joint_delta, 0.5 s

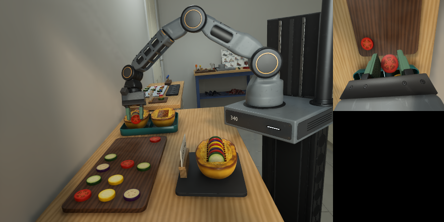R joints 46 48 82 27 57 64, 475 -328 960, 22 31 -93, 81 -58 0, 42. Torso joints 578. Base. Camera 902 586 1253, -52 -81 -27, -82 56 -10

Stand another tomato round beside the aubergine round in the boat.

R487500449148469744498 B500500500
